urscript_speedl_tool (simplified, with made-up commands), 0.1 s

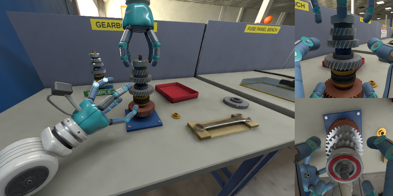R -23 38 319, 0 100 0, 79 -1 -62, 88, tips 0 -51 123, 50 0 123, 0 51 123, -51 0 123. L -71 123 255, 60 -25 76, 45 -68 -58, 90, tips 0 52 123, 51 0 123, 0 -51 123, -51 0 123. Base. Camera 259, 0 46 89, 100 0 0

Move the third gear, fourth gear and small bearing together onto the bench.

right: speedl(in_tool([0.003, 0.006, 0.119, 0.00, 0.00, 0.00]), a=5)
right: rq_move(76)
right: set_thumb([0.000, 0.000, 0.000])
right: set_index([0.000, 0.000, 0.000])
right: set_middle([0.000, 0.000, 0.000])
right: set_ring([0.000, 0.000, 0.000])
left: speedl(in_tool([0.000, 0.000, 0.000, 0.00, 0.00, 0.00]), a=5)
left: rq_move(73)
left: set_thumb([0.000, 0.000, 0.000])
left: set_index([0.000, 0.000, 0.000])
left: set_middle([0.000, 0.000, 0.000])
left: set_ring([0.000, 0.000, 0.000])
set_base([0.000, 0.000, 0.00])
